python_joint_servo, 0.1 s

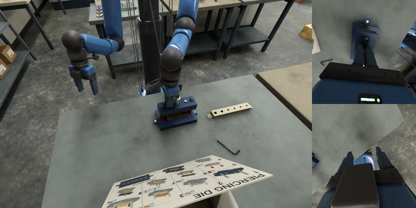R joints 30 7 119 0 -113 0, 431 -417 151, 18 -10 -98, -50 -87 0, 70. L joints -29 41 62 0 -103 120, 592 -66 133, 1 0 -100, -100 -2 -1, 11. Torso joints 767. Base. Camera 996 -209 645, -62 13 -77, 24 97 -3
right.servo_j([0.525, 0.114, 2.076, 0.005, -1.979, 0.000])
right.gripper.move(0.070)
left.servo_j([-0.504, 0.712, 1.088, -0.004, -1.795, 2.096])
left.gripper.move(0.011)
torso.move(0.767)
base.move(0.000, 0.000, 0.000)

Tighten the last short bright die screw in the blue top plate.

left.servo_j([-0.504, 0.712, 1.089, -0.001, -1.796, 1.677])
left.gripper.move(0.000)
